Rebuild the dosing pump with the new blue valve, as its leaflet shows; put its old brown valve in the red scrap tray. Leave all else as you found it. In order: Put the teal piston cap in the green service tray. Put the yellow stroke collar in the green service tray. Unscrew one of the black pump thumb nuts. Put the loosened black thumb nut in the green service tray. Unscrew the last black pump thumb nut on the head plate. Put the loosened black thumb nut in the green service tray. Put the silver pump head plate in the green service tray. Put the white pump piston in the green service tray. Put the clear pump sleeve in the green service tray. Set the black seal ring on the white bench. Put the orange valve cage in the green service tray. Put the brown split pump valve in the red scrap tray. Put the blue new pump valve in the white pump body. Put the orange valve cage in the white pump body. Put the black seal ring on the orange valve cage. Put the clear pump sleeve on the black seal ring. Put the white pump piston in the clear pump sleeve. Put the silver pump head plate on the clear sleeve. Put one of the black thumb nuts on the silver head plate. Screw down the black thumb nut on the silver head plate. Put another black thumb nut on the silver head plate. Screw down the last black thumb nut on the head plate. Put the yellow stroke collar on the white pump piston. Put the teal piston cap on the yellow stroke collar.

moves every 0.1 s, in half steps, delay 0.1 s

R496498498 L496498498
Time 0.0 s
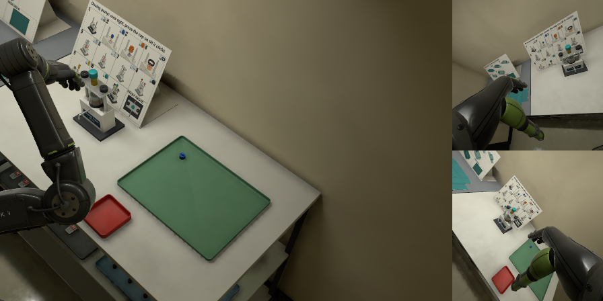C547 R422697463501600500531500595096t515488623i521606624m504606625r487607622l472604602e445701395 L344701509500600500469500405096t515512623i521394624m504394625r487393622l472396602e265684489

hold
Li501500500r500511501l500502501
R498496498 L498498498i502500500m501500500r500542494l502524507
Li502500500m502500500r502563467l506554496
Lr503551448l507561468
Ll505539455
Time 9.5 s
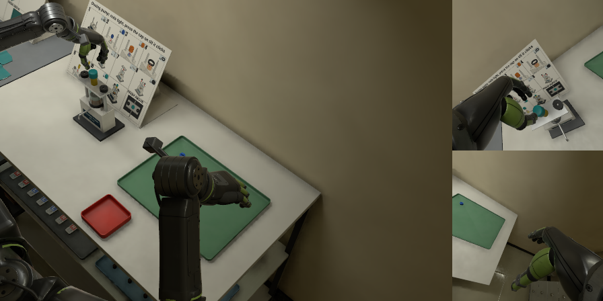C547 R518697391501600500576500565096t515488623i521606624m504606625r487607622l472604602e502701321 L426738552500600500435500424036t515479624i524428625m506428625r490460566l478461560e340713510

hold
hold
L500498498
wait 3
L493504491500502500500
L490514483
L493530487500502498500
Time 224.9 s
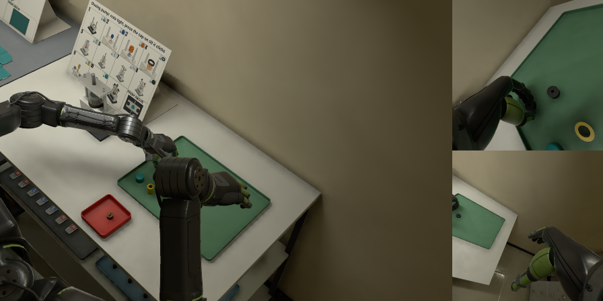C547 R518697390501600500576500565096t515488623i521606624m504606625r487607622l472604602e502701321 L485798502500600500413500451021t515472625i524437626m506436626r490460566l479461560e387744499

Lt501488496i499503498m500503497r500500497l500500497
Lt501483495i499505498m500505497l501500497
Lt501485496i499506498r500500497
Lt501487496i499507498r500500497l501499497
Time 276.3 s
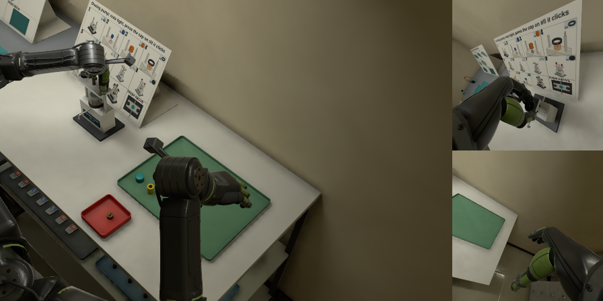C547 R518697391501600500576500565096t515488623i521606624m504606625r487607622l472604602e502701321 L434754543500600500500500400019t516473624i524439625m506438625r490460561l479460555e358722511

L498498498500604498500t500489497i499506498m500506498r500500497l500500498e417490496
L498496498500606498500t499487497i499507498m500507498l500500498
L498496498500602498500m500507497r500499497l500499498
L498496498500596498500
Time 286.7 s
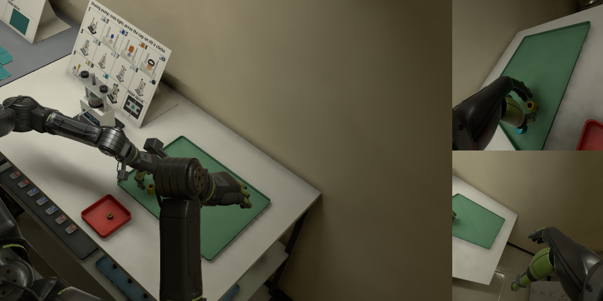C547 R518697390501600500576500565096t515488623i521606624m504606625r487607622l472604602e502701321 L477796477500600500403500477031t515476625i524430626m506430625r490460566l479461560e381749499

L496510498
hold
L498498500
hold
Lt500494500i500506500m500505500
hold
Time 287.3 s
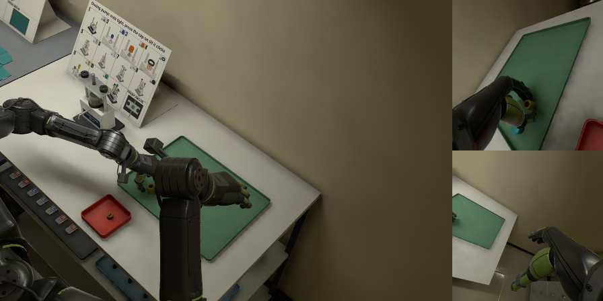C547 R518697390501600500576500565096t515488623i521606624m504606625r487607622l472604602e502701321 L477797477500600500403500477029t515475625i524431626m506431625r490460566l479461560e380750499

L498498500i500506500m500505500
Lt500495500i500506500m500505500
Li500506500m500505500
Lt500495500i500506500m500505500
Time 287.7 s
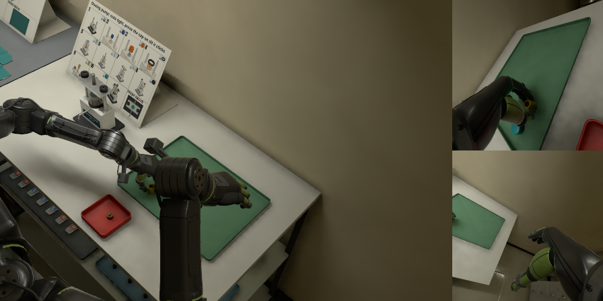C547 R518697390501600500576500565096t515488623i521606624m504606625r487607622l472604602e502701321 L477797477500600500403500477016t515469625i524438626m506437625r490460566l479461560e380750499

Lt500499500i499502500m500501500
L496500500t500494498i499503499m500502499l500500499
Lt501489497i499505498m500503498r500500497l500500498
Lt501486495i499506497m500505497l501500497
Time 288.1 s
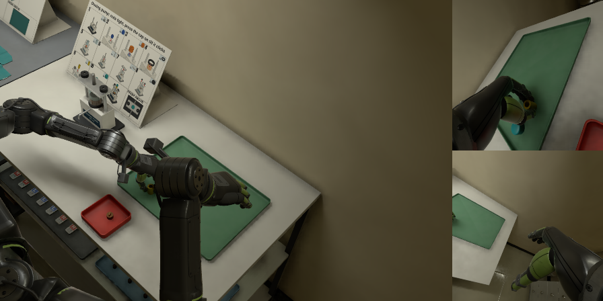C547 R518697390501600500576500565096t515488623i521606624m504606625r487607622l472604602e502701321 L477797477500600500403500477014t515469625i524440626m506439626r490460566l479461560e380750499

Lt501487496r500500497
L498498500i499507498m500506498r500500497l501500497
hold
L498494500r500500497l500500497
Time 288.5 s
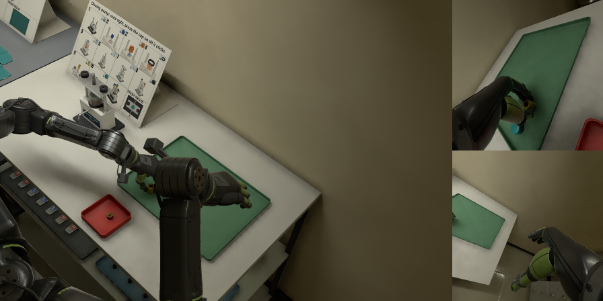C547 R518697390501600500576500565096t515488623i521606624m504606625r487607622l472604602e502701321 L477797477500600500403500477013t515467624i524441625m506439625r491460562l480461556e380750499

L498478500500498498500
L496458502500496498500t502488497r499500497l500500498
L486436517500492500500
L471422535500486500500i498506498r500499498l500499498
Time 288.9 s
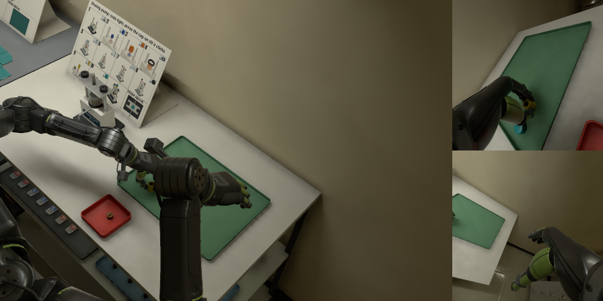C547 R518697390501600500576500565096t515488623i521606624m504606625r487607622l472604602e502701321 L477791477500600500403500474013t515467624i525441626m506439625r490460559l479461553e380747500

L459420550500484500500e469456529
L452428561500484500500
L449432569500484500500r499499499l500499499
L447434570500484502500
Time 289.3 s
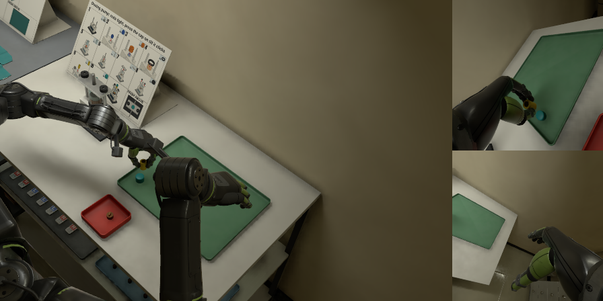C547 R518697390501600500576500565096t515488623i521606624m504606625r487607622l472604602e502701321 L468774489501600500407501463013t515467625i524441626m506439625r491460557l479460552e371738506

L447434570500484502500
L445438572500484500500t503487496r500498499l500499500
L445440572500484500500
L443442574500484500500
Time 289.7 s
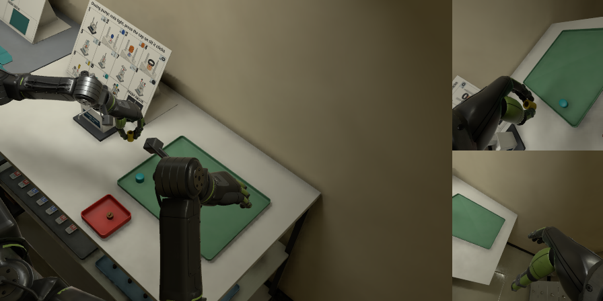C547 R518697390501600500576500565096t515488623i521606624m504606625r487607622l472604602e502701321 L456761505500600500412500452013t515467625i524441626m506439625r490458556l478459551e360731510

L443444576500484500500
L441446576500484500500e456466504
L441448576500484500500e456468502
L441450576500482500500e462474500
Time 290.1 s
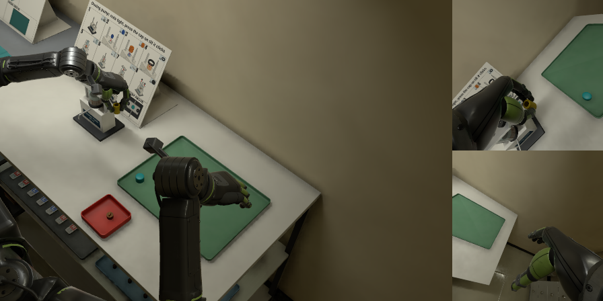C547 R518697391501600500576500565096t515488623i521606624m504606625r487607622l472604602e502701321 L443748525501600500420500440013t516467624i524441626m506439625r490457556l478458551e349724511

L441454576500482500500e468478499
L441456578500484502500e472478499
L439462578500484502500
L443468574500484500500
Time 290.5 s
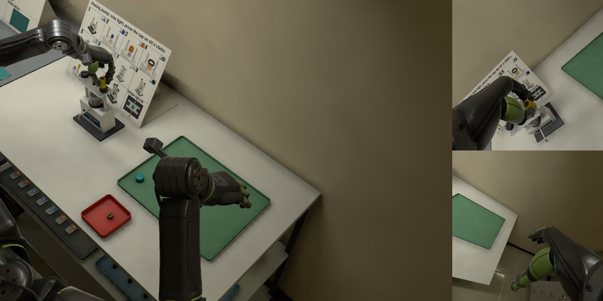C547 R518697390501600500576500565096t515488623i521606624m504606625r487607622l472604602e502701321 L432739540500600500427500431013t516467624i524441626m506439625r490457556l478458551e343719510

L461494552500486500500
L480518526502488500500
L491518509
hold
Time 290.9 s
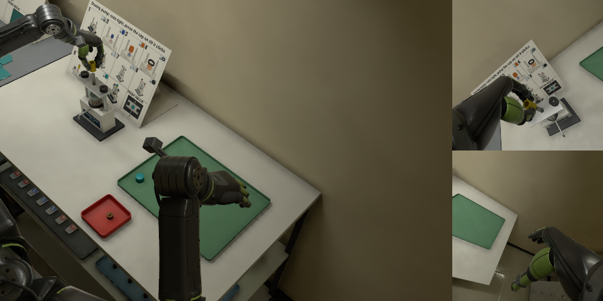C547 R518697391501600500576500565096t515488623i521606624m504606625r487607622l472604602e502701321 L424740550500600500434500424013t516467624i524441626m506439625r490457556l478458551e340719510

hold
hold
hold
Lt501488496m499507497
L500500496
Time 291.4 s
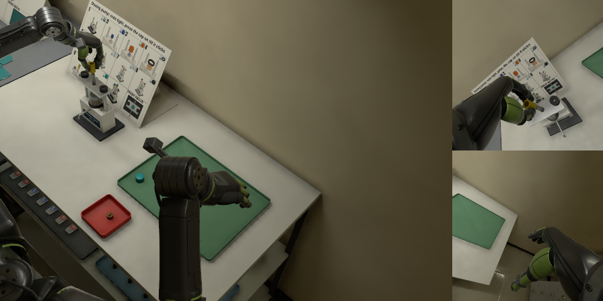C547 R518697391501600500576500565096t515488623i521606624m504606625r487607622l472604602e502701321 L424740550500600500435500424013t515467624i524441626m506439625r490457556l478458551e339719510

L502500496
hold
hold
L498496498
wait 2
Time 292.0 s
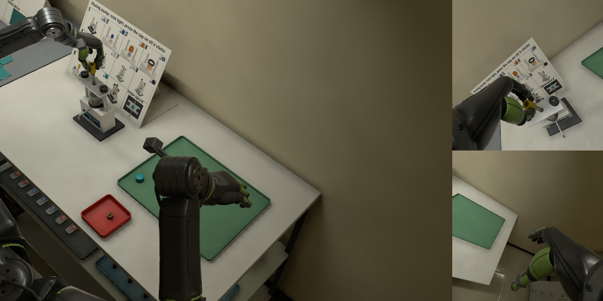C547 R518697391501600500576500565096t515488623i521606624m504606625r487607622l472604602e502701321 L425740550500600500434500424012t515467624i524441626m505439625r490457556l478458551e340720510

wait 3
L498506498
L498512498
L500514498
L500512498
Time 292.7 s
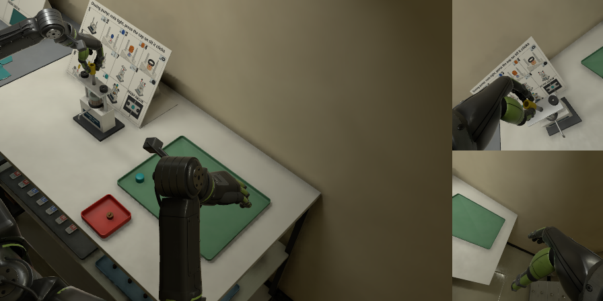C547 R518697391501600500576500565096t515488623i521606624m504606625r487607622l472604602e502701321 L425743550500600500435500424012t515467624i524441626m505439625r490457556l478458551e339720510

hold
hold
hold
L500512498
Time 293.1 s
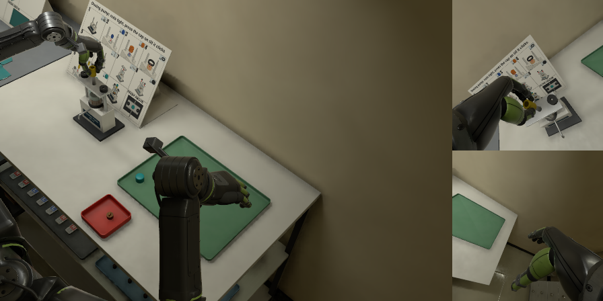C547 R518697391501600500576500565096t515488623i521606624m504606625r487607622l472604602e502701321 L425744550500600500434500424012t515467624i524441626m505439625r490457556l478458551e339721509

L500526498
L498532498
L498532498
L498526498
